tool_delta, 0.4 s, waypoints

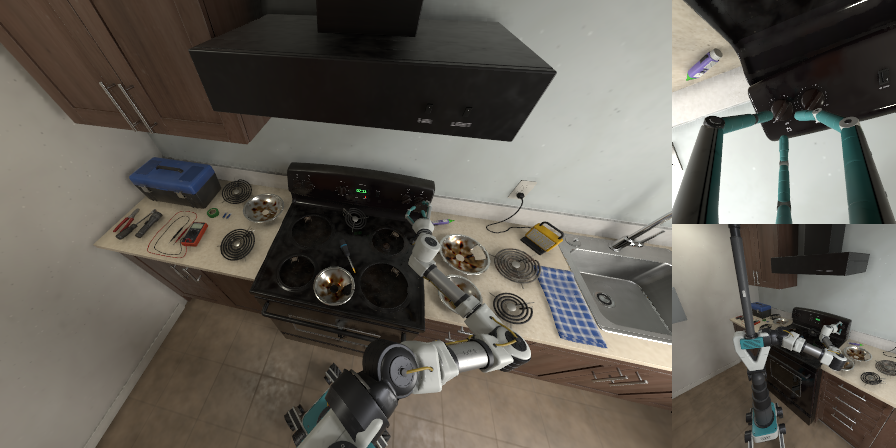R 396 777 735, 21 24 95, -60 -73 32, 40, tips 0 -26 200, 22 13 200, -23 13 200. Base. Head -42 50. Camera 966, 0 77 63, 100 0 0

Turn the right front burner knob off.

R500500530499499500500t500502500i499499500m501499500 B500500500
